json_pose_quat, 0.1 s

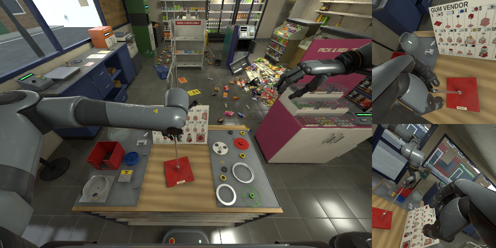R 518 -361 573, 8 40 -91, 17 90 40, 35, tips 17 21 124, 26 72 125, 6 72 124, -13 41 67. L 477 46 370, -20 -23 -95, -63 -71 31, 21, tips 17 -28 123, 25 -66 125, 6 -65 124, -13 -41 67. Base. Head 0 46. Camera 131 0 811, 70 0 -72, 0 -100 0
{"right": {"position": [0.518, -0.361, 0.573], "rotation": [0.022, 0.093, 0.974, 0.206], "gripper": 0.035, "thumb": [0.017, 0.021, 0.124], "index": [0.026, 0.072, 0.125], "middle": [0.006, 0.072, 0.124], "ring": [-0.013, 0.041, 0.067]}, "left": {"position": [0.477, 0.046, 0.370], "rotation": [0.147, 0.923, -0.352, -0.052], "gripper": 0.021, "thumb": [0.017, -0.028, 0.123], "index": [0.025, -0.066, 0.125], "middle": [0.006, -0.065, 0.124], "ring": [-0.013, -0.041, 0.067]}, "base": [0.000, 0.000, 0.000], "head": [0.000, 0.802]}

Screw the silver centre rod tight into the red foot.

{"right": {"position": [0.518, -0.360, 0.573], "thumb": [0.017, 0.020, 0.124]}, "left": {"position": [0.477, 0.045, 0.369], "rotation": [0.151, 0.952, -0.262, -0.038], "gripper": 0.014, "thumb": [0.017, -0.032, 0.123], "index": [0.024, -0.061, 0.125], "middle": [0.006, -0.060, 0.124], "ring": [-0.014, -0.041, 0.067]}}
